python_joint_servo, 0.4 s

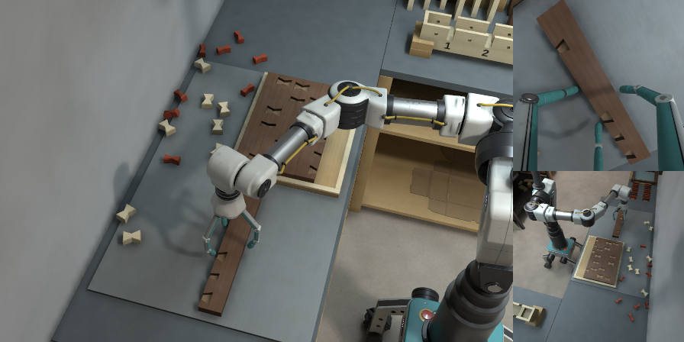R joints 98 0 -84 70 86 -95 -50, 673 130 844, 0 0 -100, -50 87 0, 94, tips 0 -53 200, 47 27 200, -46 26 199. Torso joints 226. Base. Camera 389 1012 2259, 15 -61 -78, -96 -27 2
arm.servo_j([1.706, -0.007, -1.461, 1.214, 1.503, -1.664, -0.873])
arm.gripper.move(0.094)
arm.move_thumb(0.000, -0.053, 0.200)
arm.move_index(0.047, 0.027, 0.200)
arm.move_middle(-0.046, 0.026, 0.199)
torso.move(0.226)
base.move(0.000, 0.000, 0.000)

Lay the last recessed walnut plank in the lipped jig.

arm.servo_j([1.675, -0.001, -1.481, 1.220, 1.484, -1.630, -0.874])
arm.gripper.move(0.078)
arm.move_thumb(0.000, -0.044, 0.200)
arm.move_index(0.040, 0.023, 0.200)
arm.move_middle(-0.039, 0.023, 0.199)
